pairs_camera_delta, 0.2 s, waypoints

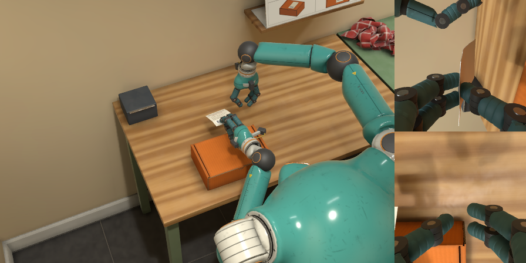R 171 -106 1693, 2 65 76, 92 -31 25, 14, tips 0 -16 145, 12 16 147, -12 15 147. L 98 -34 1598, -45 -52 73, 10 78 61, 0, tips 0 6 144, 12 -6 145, -12 -4 146. Base. Camera 1364, -2 -64 -77

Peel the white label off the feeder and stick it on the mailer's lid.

R: position x=+2 y=+1 z=-5 rotation rx=+0.4 ry=-0.2 rz=+0.1 grip=+1 thumb thumb_x=+0 thumb_y=+0 thumb_z=+0 index index_x=+0 index_y=+0 index_z=-1 middle middle_x=+0 middle_y=+0 middle_z=+0 | L: position x=+3 y=+1 z=-5 rotation rx=+0.3 ry=-0.1 rz=+0.1 thumb thumb_x=+0 thumb_y=-21 thumb_z=-12 index index_x=+0 index_y=+16 index_z=-8 middle middle_x=+0 middle_y=+18 middle_z=-9 | base forward=-41 left=-1 turn_left=+0.0
